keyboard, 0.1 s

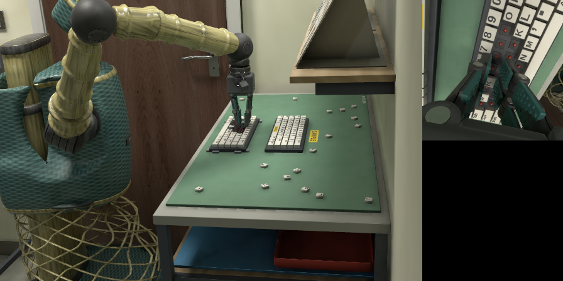R 63 546 1760, 0 100 0, -98 0 21, 16. Base. Camera 600, -2 33 94, 100 7 0

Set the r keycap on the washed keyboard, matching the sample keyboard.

> f2 x6
